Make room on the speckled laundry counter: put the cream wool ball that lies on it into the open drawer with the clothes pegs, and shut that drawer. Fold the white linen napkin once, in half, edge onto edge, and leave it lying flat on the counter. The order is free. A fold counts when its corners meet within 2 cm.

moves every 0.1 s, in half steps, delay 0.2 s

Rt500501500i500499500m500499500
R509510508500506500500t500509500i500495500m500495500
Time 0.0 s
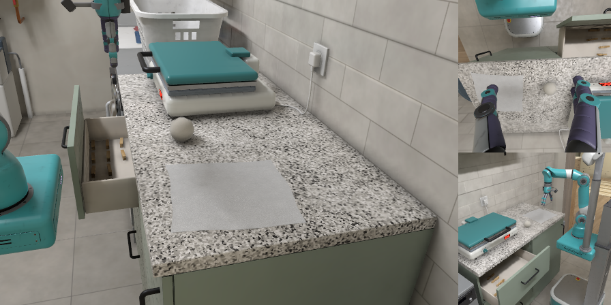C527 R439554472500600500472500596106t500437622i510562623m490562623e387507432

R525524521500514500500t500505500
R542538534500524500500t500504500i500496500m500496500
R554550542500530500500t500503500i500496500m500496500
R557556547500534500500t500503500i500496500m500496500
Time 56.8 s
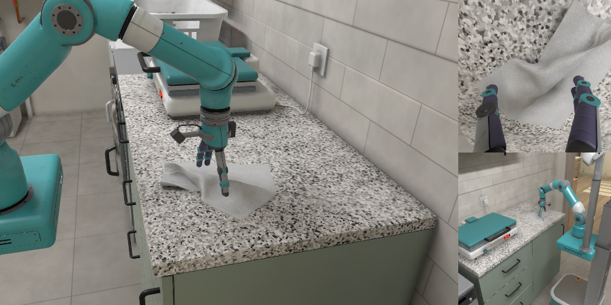C527 R496609438500600501459499591106t500436622i510563623m490563623e435528432

R502518499
R502516499
R499510498
hold
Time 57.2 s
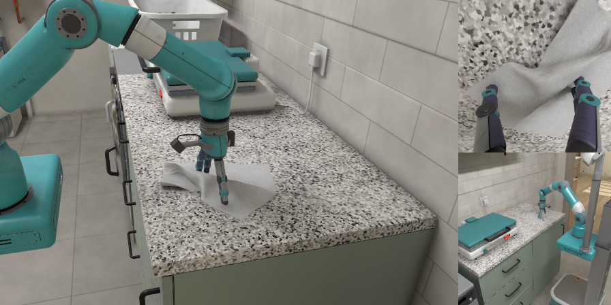C527 R496614438500600501459499591106t500436622i510563623m490563623e436530433

R500504500t500501500
Rt500502500
hold
R502504496
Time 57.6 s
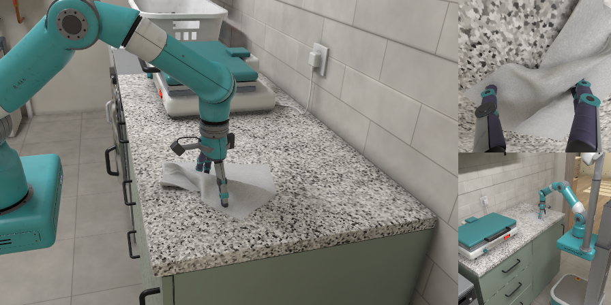C527 R496615438500600500459500591106t500435622i510563623m490563623e436530433

R503504490
R503506483t500502501
R503506478i500498501
R504506475m500499501
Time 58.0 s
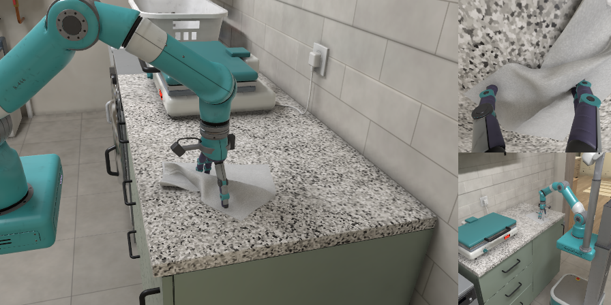C527 R496615437500600500459500591106t500436622i510564623m490563623e437530432

R505508474t500502501m500498501
R507508472i500497501
R506508471
R505508474i500496501m500497501
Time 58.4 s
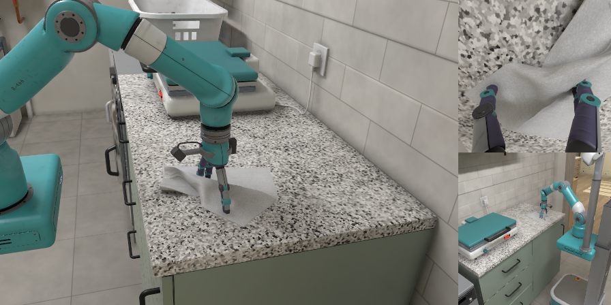C527 R497615432500600500459500591106t500436622i510564622m490564623e437531430

R504508475
R504508482t500501501m500497501
hold
Ri500497501m500497501
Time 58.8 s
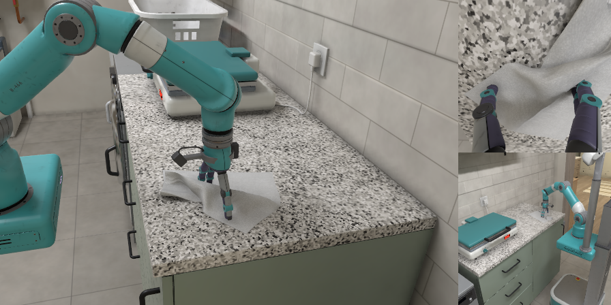C527 R498615427500600500459500591106t500437622i510563623m490563623e438531428

Ri500497502
R500508497
R501508492t500502501
R503508483
R505508474
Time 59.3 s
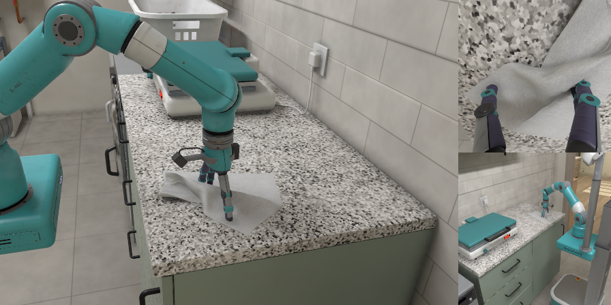C527 R498615426500600500459500591106t500436622i510563623m490563623e438531427

R507508465t500502501m500498502
R509508461i500496502
R508508460
R508508460m500496501
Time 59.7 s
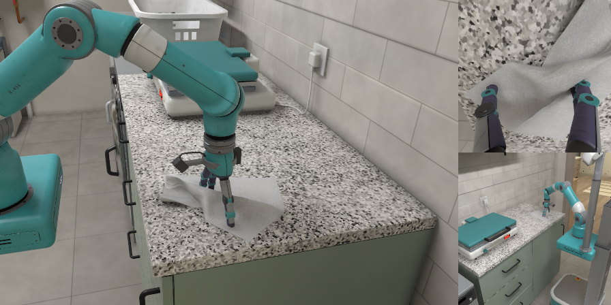C527 R499615421500600500459500591106t500436622i510563623m490563623e438532425

R508508460i500495501
R507508465
R506508471
R505508479i500497501
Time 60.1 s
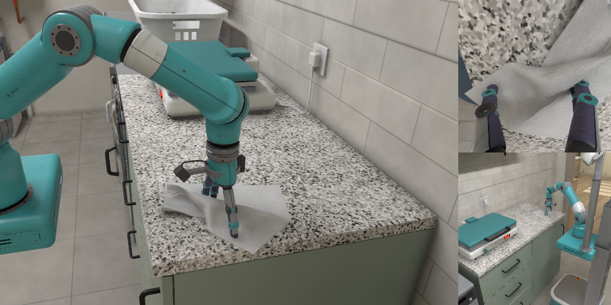C527 R501615413500600500459500591106t500437623i510562624m490562624e440534421

R502508489i500498501
hold
Ri500498501
R502500499500500500500t500502500m500498500
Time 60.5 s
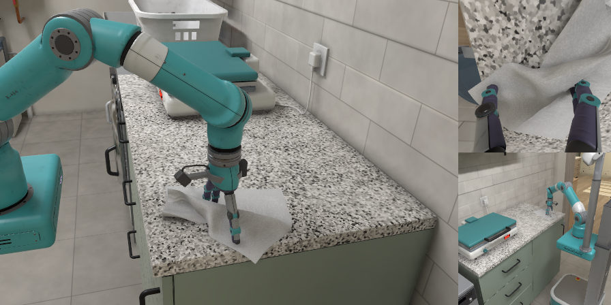C527 R501615410500600500459500591106t500436623i510562623m490562624e440535419

R502488499501502502500t500510500i500491500m500491500
R500472497505504504500t500511500i500489500m500489500
R502460493510512503500t500510499i500491499m500490499
R507456485512522503500t500508499i500491499m500490499
R509464478517528503500t500507499i500490499m500490499
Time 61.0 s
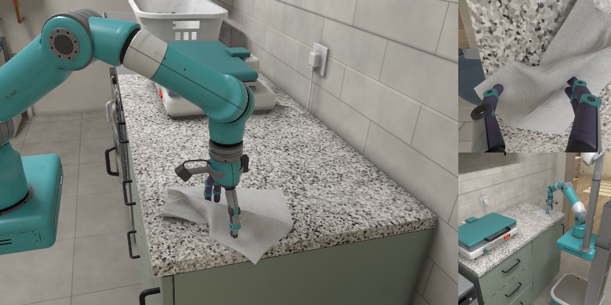C527 R501611409499600503462497592091t500446623i510552624m490552624e440535419

R509480476518532501500t500506500i500489500m500489500
R510492473517534500500t500506500i500488500m500488500
R511498472517536500500t500507500i500488500m500488500
R510498473517536500500t500508500i500490500m500495500
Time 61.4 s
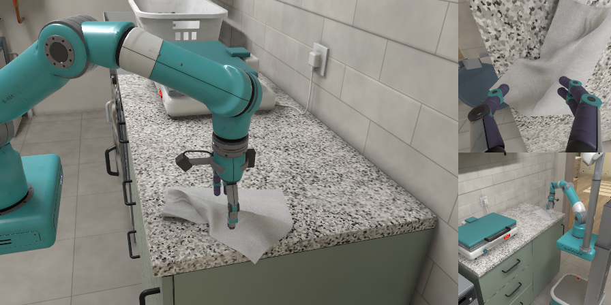C527 R503605405500599515483485597071t500455622i510541623m490540623e440537414

R510498473517536500500t500508500i500495500m500495500
R510498473518534497500t500508500i500497500m500496500
R510500473518534497500t500508500i500498500
R510500473516536498500t500507499i500491499m500491499
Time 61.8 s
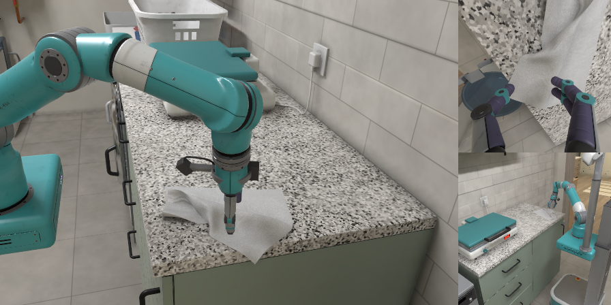C527 R506604399505596527508473596053t500463622i510530623m490531623e441540407

R510502473519536499500t500521495i500481496m500481496
R508504474519534496500t500506499i500496499m500496499
R507506475518532494500t500496501i500506501m500506501
R506510478518532491500i500511502m500511502
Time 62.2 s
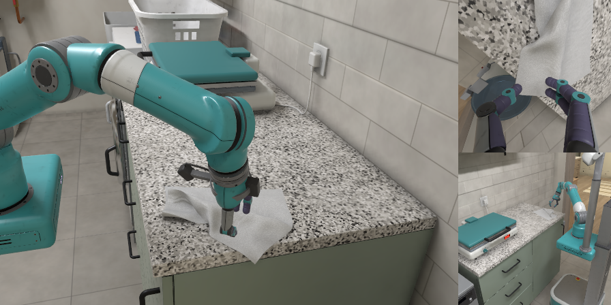C527 R508604394515592537532460586026t500478620i510519622m490519621e440543402

R505514479519532489500
R503518480519532489500
R501522482519532486500
R501526484518530484500
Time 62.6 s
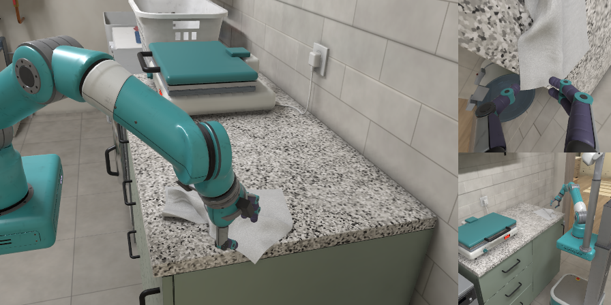C527 R509606389531585544547447570043t500471622i510528623m490528623e437542397

R502528486518528484500
R506532491514524489500
R509536498510516493500
R512532506504510495500
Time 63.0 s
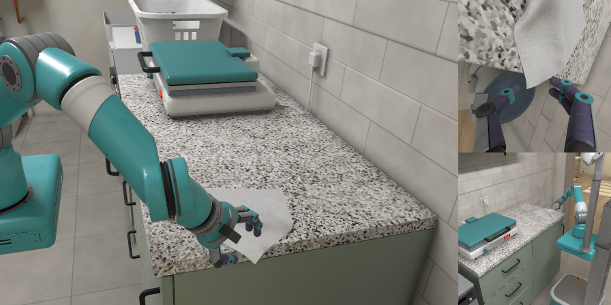C527 R510612386549574546554433550044t500470622i510529623m490528623e434540394

R514524509
R517514513502502499500
R519508516
R521502515
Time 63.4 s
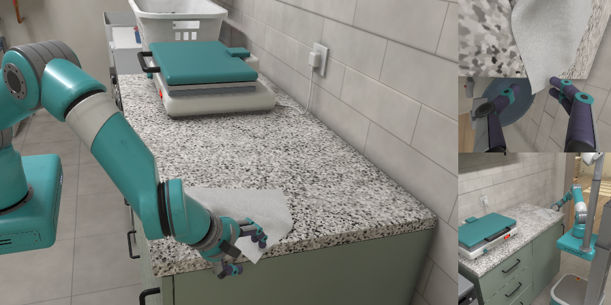C527 R513618387554571545555430545044t500470622i510529623m490528623e435542393

R521500515
R514500512
R506500505
hold
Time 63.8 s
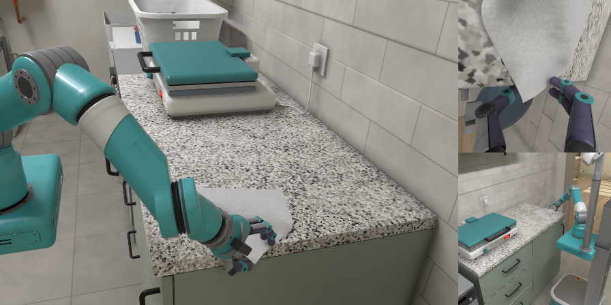C527 R517619391554571545556430544044t500470622i510529623m490528623e438545394

hold
R500498500t500501500i500499500m500499500
R497492500497500500500t500505500i500495500m500495500
R494488499
R494486499t500505500i500495500m500495500
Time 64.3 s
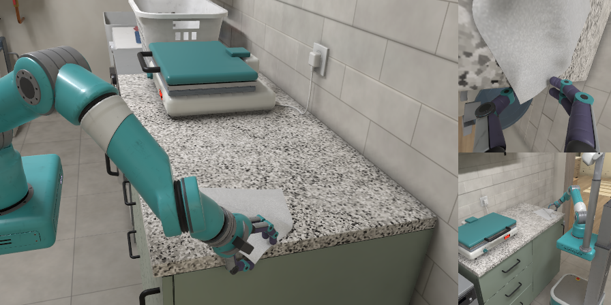C527 R518618391554571545555430544043t500471622i510528623m490528623e438545395

R497484500498500501500t500505500i500495500m500495500
R497484500t500505500i500495500m500495500
R497486502497500502500t500505500i500495500m500495500
R496490501t500505500i500495500m500495500
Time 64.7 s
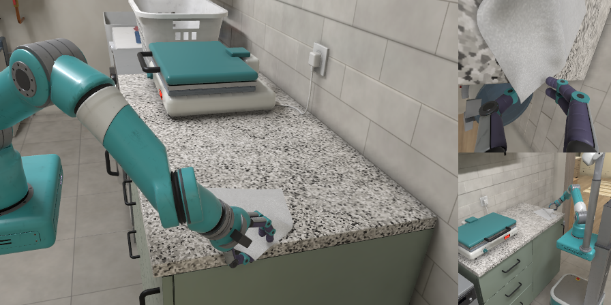C527 R517615391554572544556430546031t500477622i510522623m490522623e437542395

R497492500t500505500i500495500m500495500
R497494500500500503500t500505500i500495500m500495500
R497494500t500505500i500495500m500495500
R497496500498500501500t500505500i500495500m500495500
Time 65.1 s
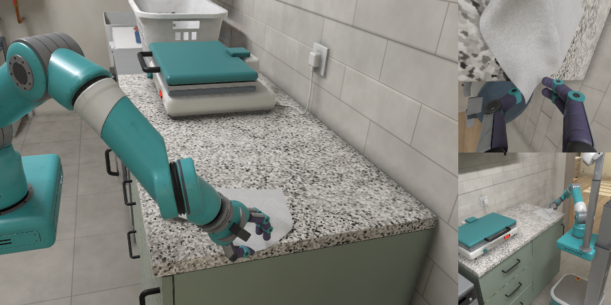C527 R516613391553573543556432546019t500483622i510517623m490516623e436540396

R497498500498500501500t500505500i500495500m500495500
R497498500498500504500t500505500i500495500m500495500
R497496500t500505500i500495500m500495500
R497496500498500501500t500505500i500494500m500495500
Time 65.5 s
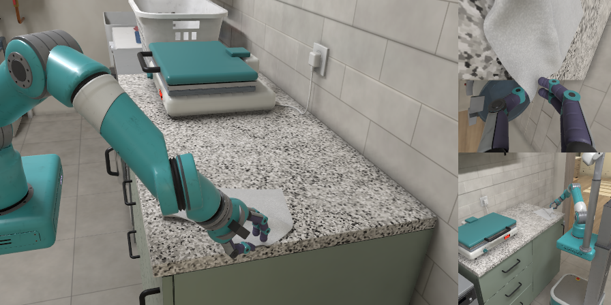C527 R515612391552574542557433547008t500489622i510511623m490511623e435540397

R497498500498500501500t500505500i500494500m500495500
Rt500505500i500494500m500495500
Rt500505500i500494500m500494500
Rt500507499i500493499m500493499
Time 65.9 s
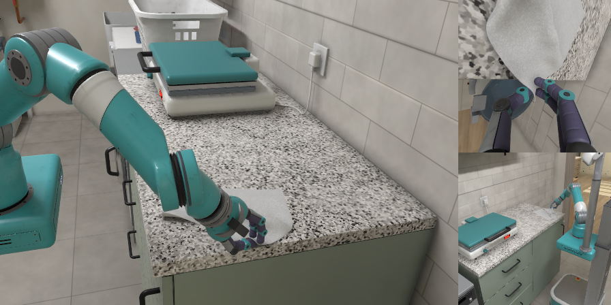C527 R515612390551576541559435548000t500493623i510506624m490506624e435539397

Rt500509495i500492496m500492496
Rt500523486i500480489m500481490
Rt500534474i500471481m500473482
Rt500535471i500470479m500471480
Rt500533473i500472481
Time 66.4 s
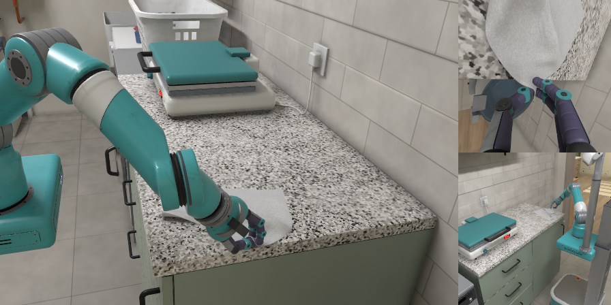C527 R515612390551576541559435548000t500495623i510503624m490503624e435539397

Rm500473482
Ri500474482
hold
hold
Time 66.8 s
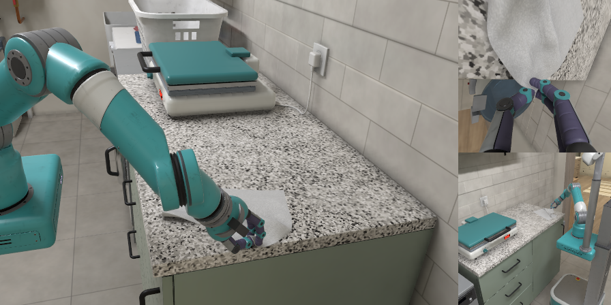C527 R515612390551576541559435548000t500498622i510500623m490501623e435539397

hold
hold
R495490514492496509500
R490480530483490517500
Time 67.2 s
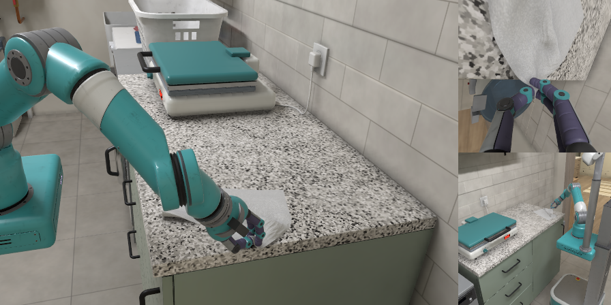C527 R515612390551576541559435548000t500499621i510500623m490501623e435539397

R490474540479486523500
R488472541478486524500
R489474543477484522500
R490476544477482522500t500530475
